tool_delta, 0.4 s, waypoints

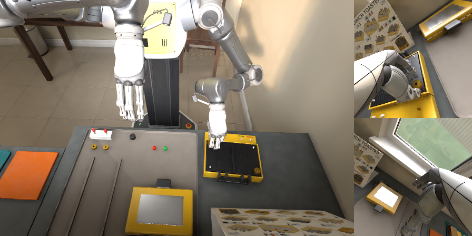R -96 393 392, 0 100 0, -4 0 -100, 104, tips 9 -10 133, 25 112 135, 7 113 135, -11 113 131. L 145 760 503, -2 100 0, -11 0 99, 27, tips 15 -29 134, 26 -72 136, 7 -73 136, -11 -43 69. Base. Camera 836, 0 77 64, 100 0 0

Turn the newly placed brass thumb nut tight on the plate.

R500500500500500500500 L502502508500498463488t500496500i500508500m500509500r500500503 B500500500
